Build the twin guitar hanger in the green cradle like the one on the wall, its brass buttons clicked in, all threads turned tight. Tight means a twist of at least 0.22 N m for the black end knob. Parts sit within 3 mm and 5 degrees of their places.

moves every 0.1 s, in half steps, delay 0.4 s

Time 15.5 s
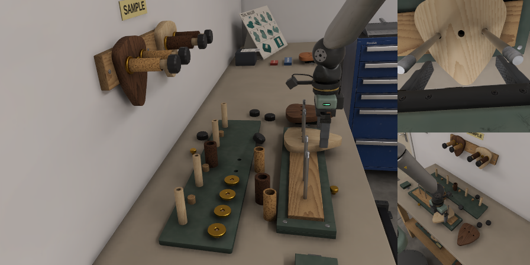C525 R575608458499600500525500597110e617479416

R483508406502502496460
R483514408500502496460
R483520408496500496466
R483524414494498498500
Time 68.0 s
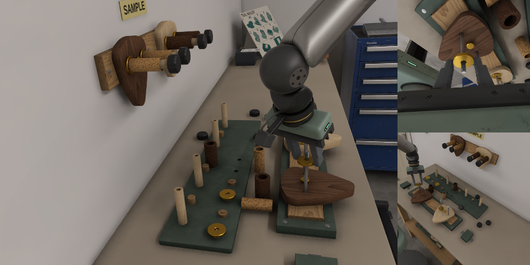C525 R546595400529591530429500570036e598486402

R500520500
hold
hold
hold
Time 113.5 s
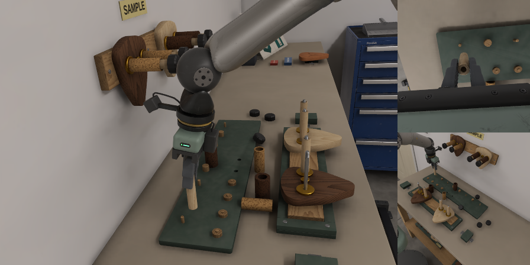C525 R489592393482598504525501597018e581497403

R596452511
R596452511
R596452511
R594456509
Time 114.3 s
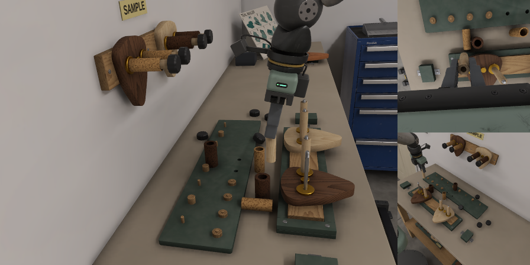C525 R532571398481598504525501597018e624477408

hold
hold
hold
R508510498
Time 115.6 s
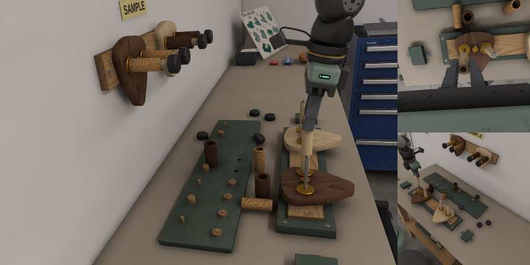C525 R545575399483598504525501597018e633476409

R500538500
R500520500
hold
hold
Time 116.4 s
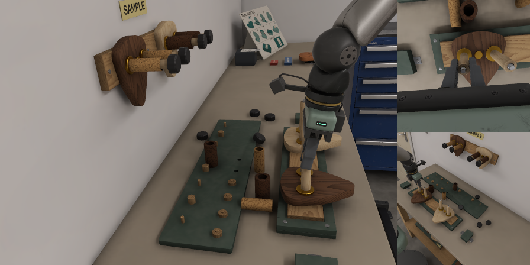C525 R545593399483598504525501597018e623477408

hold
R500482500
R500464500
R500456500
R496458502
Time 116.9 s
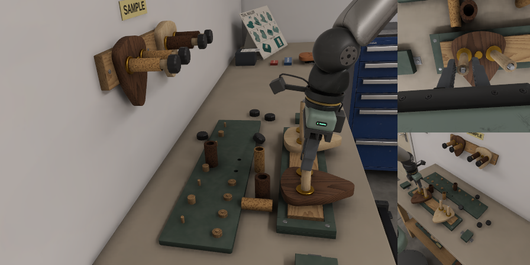C525 R545593399483598504525501597028e623477408

R478474510498502498500
R456498517496504494500
R440530525496502488500
R440554529496500484518
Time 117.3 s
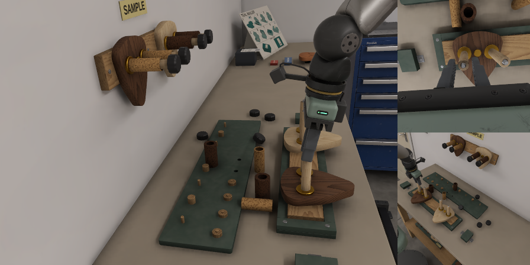C525 R544586399483598504525501597028e629476408

R444562531498498484500
R452560527498498486500
R464546519498498492500
R478530512498500494500
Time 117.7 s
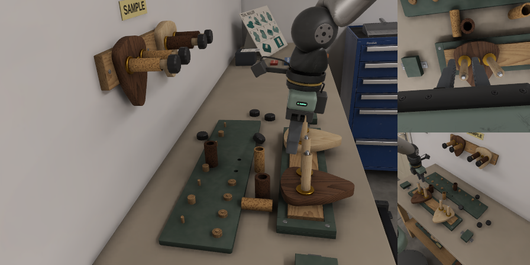C525 R536586402488599502527502596028e618478408

R490512504
R496504502500500500500
R500500500
hold
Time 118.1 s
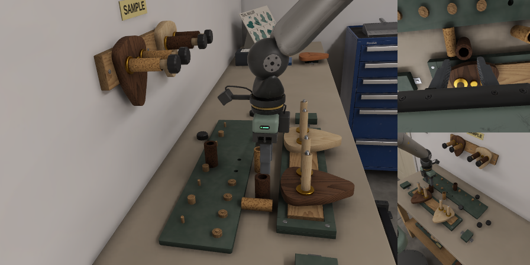C525 R525599408499600500525500597046e597487410

hold
hold
R500518498
R500534498
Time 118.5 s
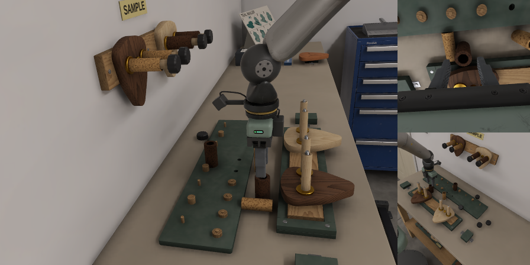C525 R524600409500600500525500597046e596487410

R498538498
R500534500
R500530500
R500524500
R500514500
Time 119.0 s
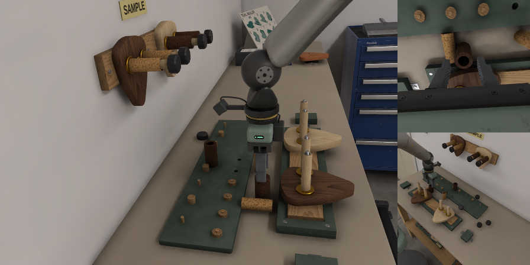C525 R524605408500600500525500597046e593489410

hold
hold
R500498500500500500483
hold
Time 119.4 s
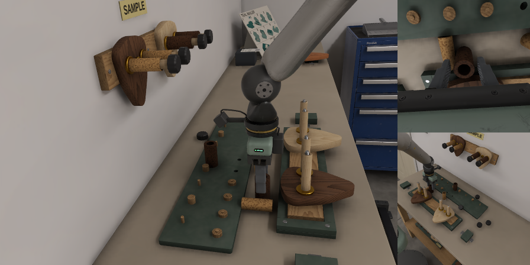C525 R524611408500600500525500597046e590491410

hold
R500500500
R500500500500500500495
hold
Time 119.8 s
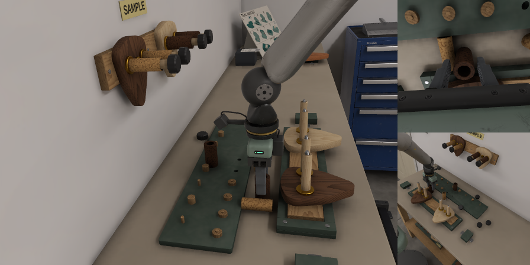C525 R524611408500600500525500597033e590491410

hold
R500488500
R500474500
R500466500
R502464504
R512462520
R523460540500500502500
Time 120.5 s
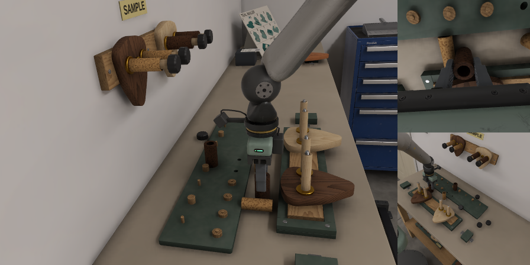C525 R524609408500600500525500597033e590490410

R535454558
R543448569
R545448571
R545450573
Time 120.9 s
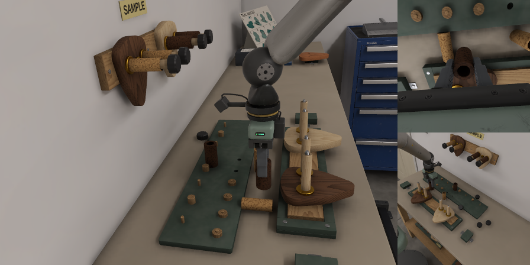C525 R526600413499600500525501597033e598486412

R547450573
R549448571
R549450571
R547452571
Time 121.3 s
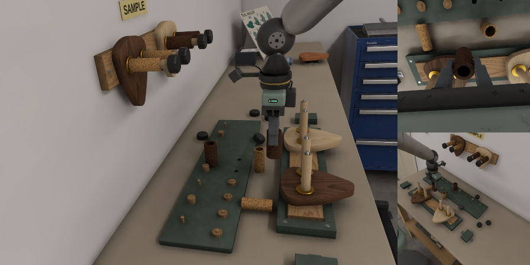C525 R536589429499600499525501597033e611480415

R547456567
R543460561
R533472546500500498500
R524484530
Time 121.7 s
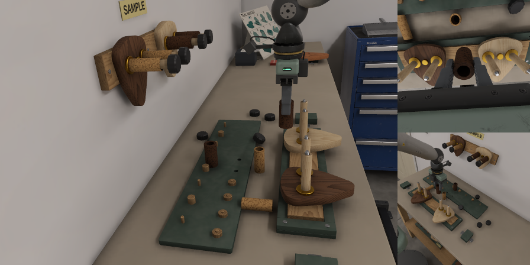C525 R547577445499600499525501597033e623477416

R512492514
R504498504
hold
hold
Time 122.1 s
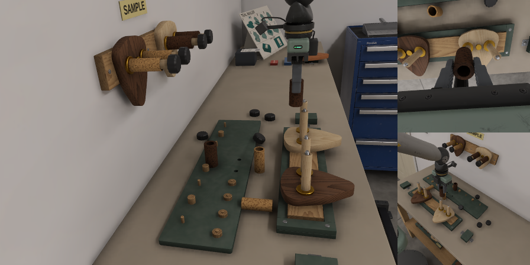C525 R555571455499600499525501597033e628477416

R512508496
R524516492
R524522494
R514526496
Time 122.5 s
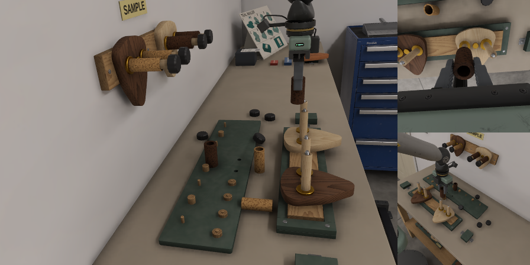C525 R555571456500600499525501597033e628477416

R506524498
R502520500
R500528500
R500542500
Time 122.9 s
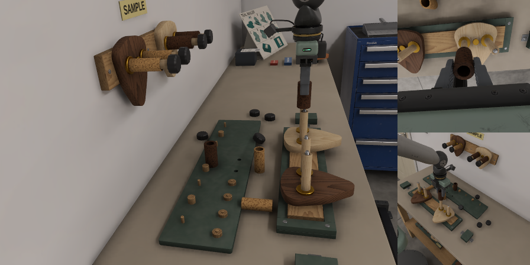C525 R559575454499600499525501597033e630476416

R500558500
R500566500
R500562500
R500550500
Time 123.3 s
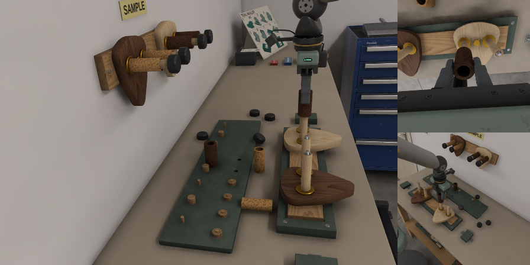C525 R560582454500600499525501597033e627477417

R500532500
R500518500
hold
R500502500
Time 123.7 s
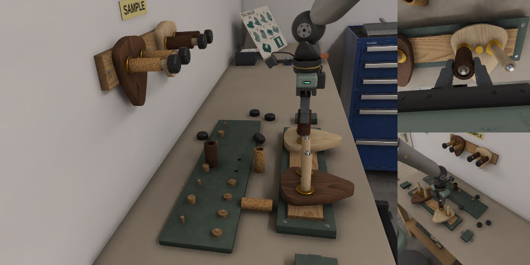C525 R560596454500600499525501597033e620479420

hold
hold
R500500500500500500510
hold
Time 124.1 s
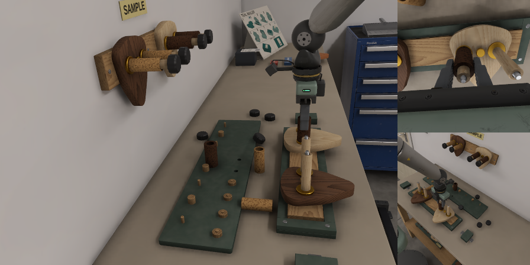C525 R560598454500600499525501597033e618479420

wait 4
R500474500
R500448500
R500436500
R494442498
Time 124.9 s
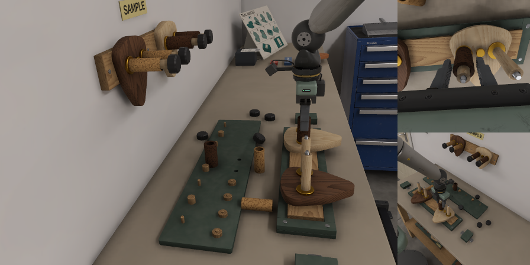C525 R560598454500600499525501597043e618479420

R476464492502498498500
R452488483502496498500
R434516477
R426534471500500500496
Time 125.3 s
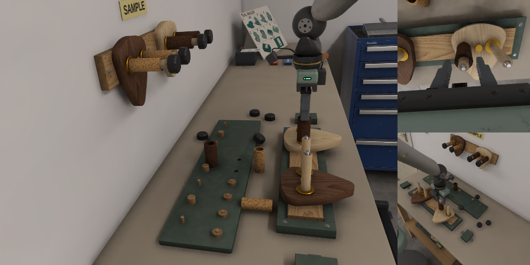C525 R559587454499600499525501597043e625477417

R424544469
R428548469
R434546471500502502500
R442542473
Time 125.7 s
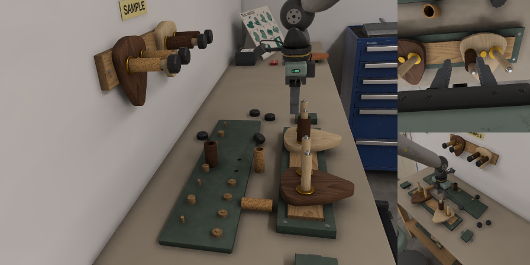C525 R550585451500600500524500597043e619478418

R458532479
R472520488498502500500
R486510496
R496504500
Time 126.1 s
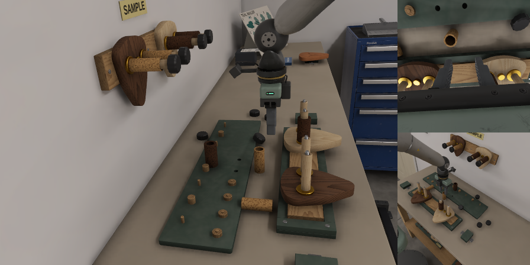C525 R533596443500600500525499597039e601485420

hold
hold
R500518500
R500534500
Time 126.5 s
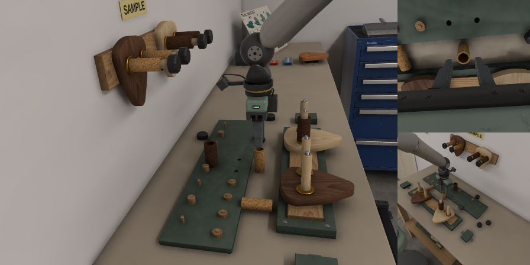C525 R528601441501600500526500597039e596487420

R500538498
R500532498
R500528500
R500524500
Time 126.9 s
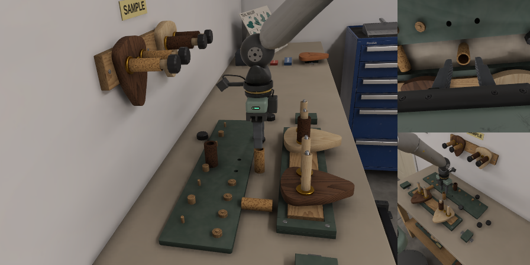C525 R528603441500600500526500597039e595488421

R500514500
hold
hold
R502500500502500500483
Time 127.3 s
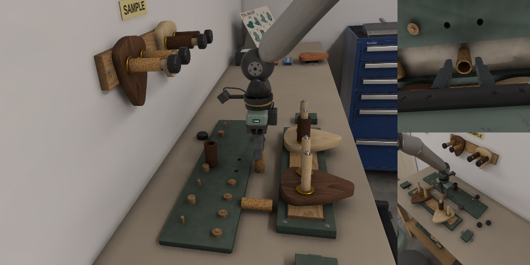C525 R528610441500600500526500597039e591491422

hold
R500500500
hold
hold
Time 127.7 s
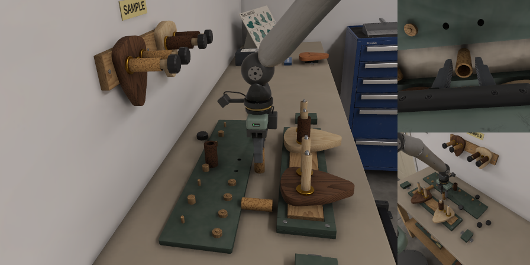C525 R528611441500600500525500597038e591491422

R500500500500500500494
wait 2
R500494500
R502484498
R510464484500500502500
R520444470
R529426456
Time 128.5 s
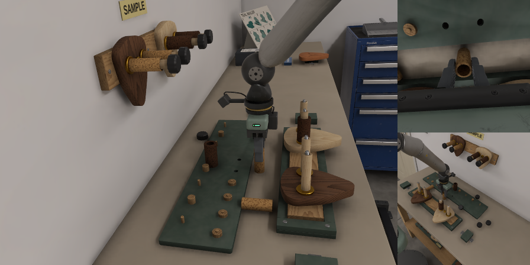C525 R528611441500600500525499597026e591491421

R533416450502498500500
R535412448
R537412449
R535416446
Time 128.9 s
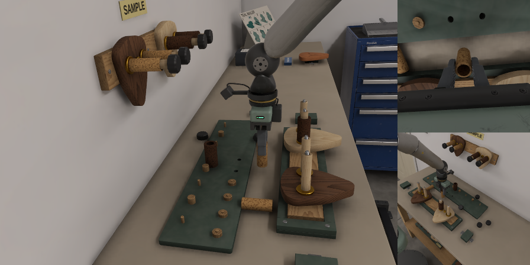C525 R531602436499600501526500597026e601485417

R535426448
R531448460498500498500
R522470472498502496500
R512488486
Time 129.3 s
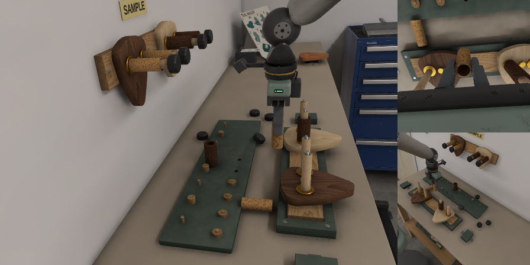C525 R539582425499600502525499597026e620478412

hold
hold
hold
hold
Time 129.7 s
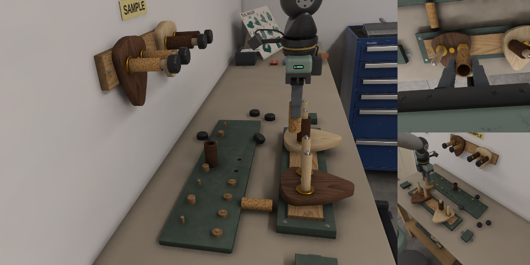C525 R545572417500600501526499597026e627477411

R514504496498500500500
R526510492
R524516494498500500500
R514522496
R506522498
